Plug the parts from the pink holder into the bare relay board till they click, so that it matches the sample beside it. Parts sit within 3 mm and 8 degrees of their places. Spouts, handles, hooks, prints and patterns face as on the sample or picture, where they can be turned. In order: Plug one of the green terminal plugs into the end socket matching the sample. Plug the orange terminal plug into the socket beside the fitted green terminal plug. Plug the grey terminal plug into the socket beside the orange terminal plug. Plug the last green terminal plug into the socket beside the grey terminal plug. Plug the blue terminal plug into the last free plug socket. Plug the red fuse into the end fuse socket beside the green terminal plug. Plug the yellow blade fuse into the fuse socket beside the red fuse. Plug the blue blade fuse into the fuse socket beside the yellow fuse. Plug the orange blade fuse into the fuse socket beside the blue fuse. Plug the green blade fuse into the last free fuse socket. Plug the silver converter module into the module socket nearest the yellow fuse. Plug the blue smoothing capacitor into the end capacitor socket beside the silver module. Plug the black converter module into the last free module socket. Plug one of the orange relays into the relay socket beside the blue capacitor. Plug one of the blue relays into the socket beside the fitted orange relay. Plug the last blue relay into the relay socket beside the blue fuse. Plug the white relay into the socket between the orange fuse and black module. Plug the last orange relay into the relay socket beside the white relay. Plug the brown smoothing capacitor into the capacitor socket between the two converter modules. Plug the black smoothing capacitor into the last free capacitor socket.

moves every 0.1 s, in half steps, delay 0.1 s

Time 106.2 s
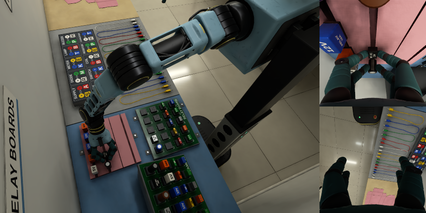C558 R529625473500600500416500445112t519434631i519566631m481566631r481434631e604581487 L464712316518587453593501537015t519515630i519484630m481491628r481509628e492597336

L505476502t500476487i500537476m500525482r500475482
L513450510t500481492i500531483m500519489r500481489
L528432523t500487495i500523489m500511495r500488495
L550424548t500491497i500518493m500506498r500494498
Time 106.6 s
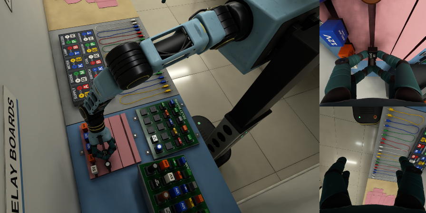C558 R528625473500600500416500445112t519434631i519566631m481566631r481434631e604581487 L465706317518587453593501537014t519514629i519485630m481495626r481505626e492593334

L570432570t500488496i500520491m500509496r500491496e521442473
L587448588498500501500t500487495i500522490m500511494r500489494
L594462594499500503500t500486495i500523490m500512494r500488494
L598474599t500486494i500523489m500513493
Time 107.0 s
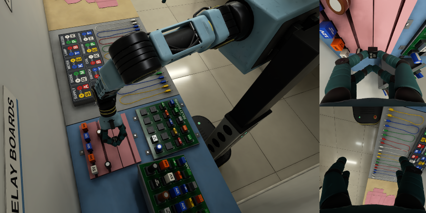C558 R529625473500600500416500445112t519434631i519566631m481566631r481434631e604580487 L477695329517587453593502536014t519515630i519485630m481494627r481505627e496582330

L598484599t500482492i500529485m500518490r500482490
L599496600498498501500t500471483i500542469m500531475r500469475
L599510600t500467479i500547461m500536468r500465468
L592530595499500503500t500466478i500547459m500536467r500464467
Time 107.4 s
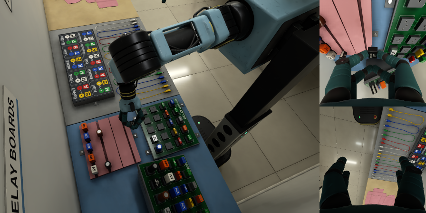C558 R529625473500600500416500445112t519434631i519566631m481566631r481434631e603580487 L494693346515587452593503536013t519514629i519485630m481495627r481504627e496581330

L582548582t500471483i500543467m500532474r500469474
L560558552t500476488i500538475m500526482r500475482
L536558521t500481492i500531483m500519489r500482489
L516540502t500479490i500534480m500522486r500479486
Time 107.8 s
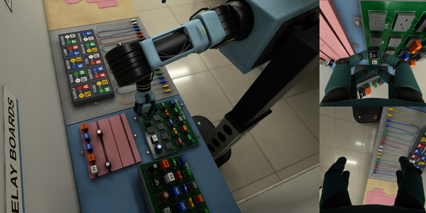C558 R529625474500600500416500445112t519434631i519566631m481566631r481434631e603580487 L506701359514586452593505536013t519514629i519485630m481495627r481504627e491594336

Lt500475487i500538475m500526481r500474481
Lt500472484i500542470m500530476r500470477
Lt500477488i500536477m500525483r500476483
Lt500482493i500529485m500517490r500483490
Lt500484494i500526487m500515492r500486492
